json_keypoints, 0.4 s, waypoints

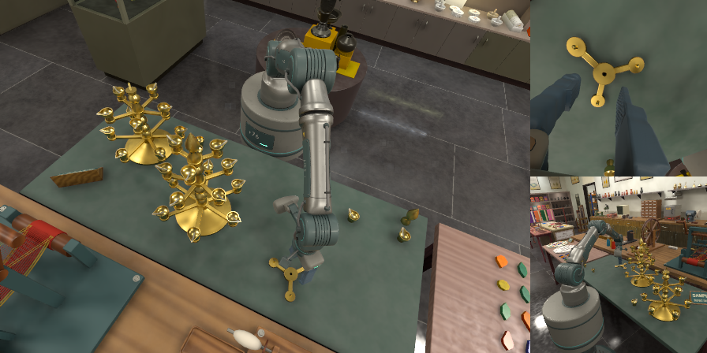R 580 395 59, -6 -8 -99, -54 -84 10, 58. Base. Camera 921 423 878, -53 -25 -81, -54 84 9
{"arm": {"points": [587.3, 405.0, 178.8, 600.6, 428.2, 55.4, 558.8, 362.8, 63.3]}, "base": [0.0, 0.0, 0.000]}

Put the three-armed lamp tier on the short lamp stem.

{"arm": {"points": [588.9, 404.4, 134.3, 603.9, 427.7, 11.2, 562.5, 361.9, 18.4]}, "base": [0.0, 0.1, 0.000]}
